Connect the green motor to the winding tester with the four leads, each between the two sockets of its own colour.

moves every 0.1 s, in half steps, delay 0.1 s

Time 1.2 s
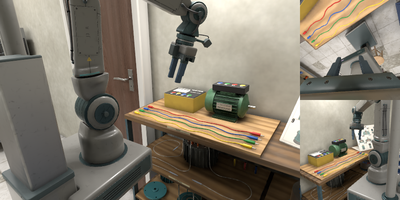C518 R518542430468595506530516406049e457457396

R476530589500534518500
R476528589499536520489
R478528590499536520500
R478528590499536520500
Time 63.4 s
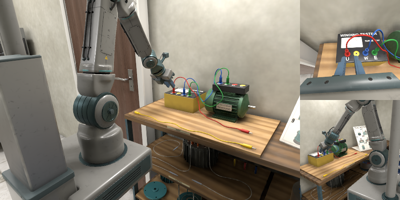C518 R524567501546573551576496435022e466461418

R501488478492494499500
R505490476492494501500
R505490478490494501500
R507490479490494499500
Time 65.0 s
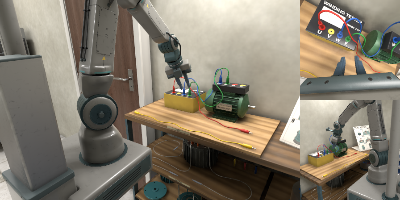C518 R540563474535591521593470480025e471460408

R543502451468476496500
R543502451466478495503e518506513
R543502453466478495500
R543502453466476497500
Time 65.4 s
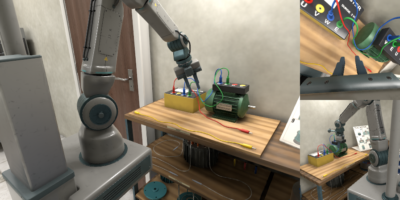C518 R548563465534594507594466500028e474461409

R543504449468476498500
R545504452468478498500
R543504453466478495500
R543502453466476495500
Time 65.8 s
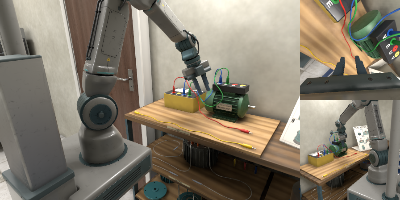C518 R558564454536593490591468526028e480463412

R543504453468476496500
R543508453468478498500
R543514455466478497500
R542516457466476495500
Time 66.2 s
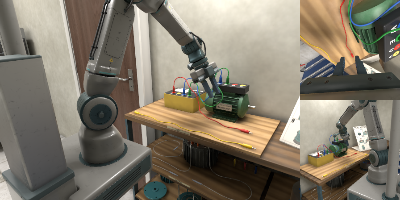C518 R566565446540589477585474545028e484464413

R540520459468476496500
R540524459468478496500
R537532463468478498500
R535536466466476497500
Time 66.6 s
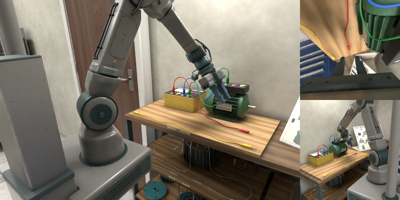C518 R575571436547580463574487566028e492468417

R532546470468478496500
R532556472472480496500
R528560476482486498500
R523554483490494499500
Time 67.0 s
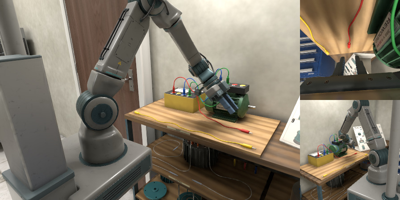C518 R581581430554571456564499577028e500474423

R514536488496498499500
R505518497
hold
hold
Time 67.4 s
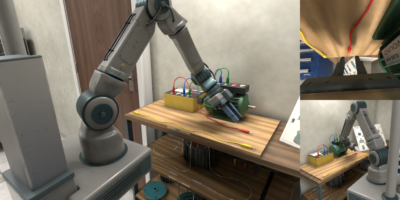C518 R583586429555571455563500578028e503477425

R502502498
R511514491
R518530484
R523538481
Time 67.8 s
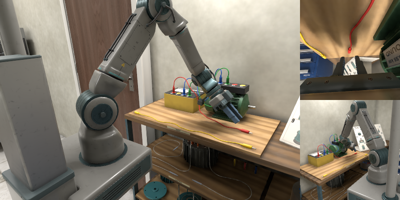C518 R585589427555571455563500578028e505479426

R523538481
R518530484
R514524490e521516497
R507512495
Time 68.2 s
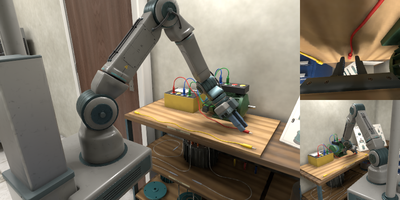C518 R589596424555571455563500577028e510483427

hold
hold
R500500502500500500472
hold
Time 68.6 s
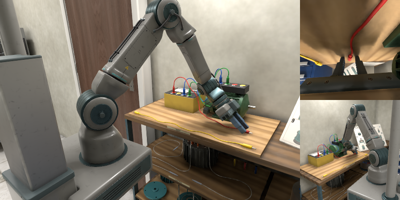C518 R589596424555571455563500577020e511483426

R500500500
hold
hold
hold
R500464500504504501500
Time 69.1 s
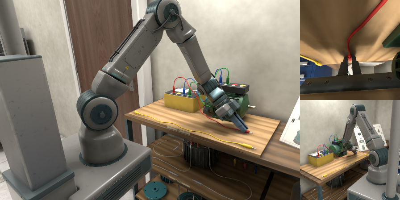C518 R589596424555571455563500577010e511483426

R500432500508506501500
R498420498518512500500
R498432498526518502500
R500442498532524502500
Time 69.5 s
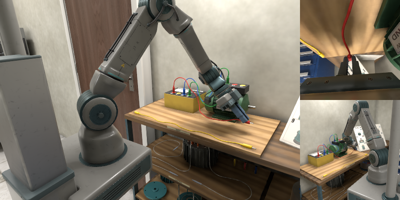C518 R589582424551576459569492572010e504476419

R500446498532524504500
R498450498532522504500
R500450500532522502500
R498450500532524502500
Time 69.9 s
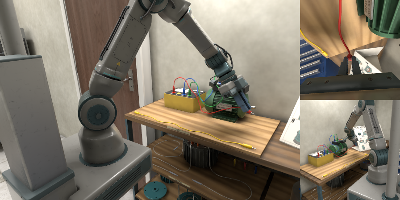C518 R589572423543585469580479556010e499470410

R500448500532524502500
R498450498532522502500
R498450498532522502500
R498450502532522502500
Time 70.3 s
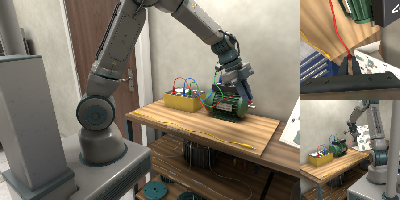C518 R588562423538591483588470536010e494467404

R499450504532522504500
R499450508532522504500
R500452512532524502500
R500454518532524502500
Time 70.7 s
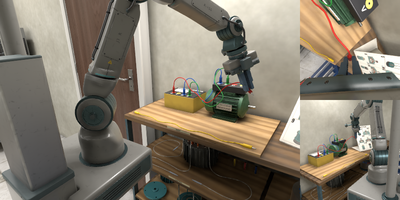C518 R588553425535594496593466516010e491465400

R499456524532522502500
R500462530532522502500
R501464536532522502500
R500472542532522504500
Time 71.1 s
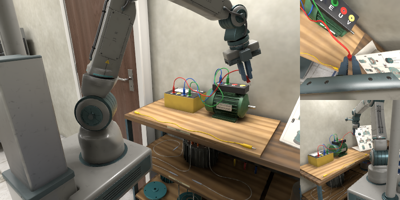C518 R588543431534593513594467490010e487464398

R500478546534522503500
R501484551532524502500
R501486551532524502500
R501492553532522502500
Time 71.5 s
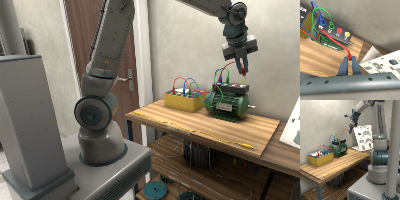C518 R588539441536589528591473468010e487464398

R501496553532522502500
R503498553532522502500
R503502553532522502500
R505508551532522502500
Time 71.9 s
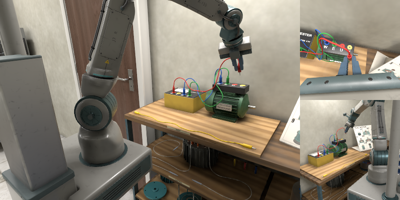C518 R589539452541582541584484449010e487464398

R505512551532522502500
R509524552530522502500
R512536548526518504500
R513544538516510502500
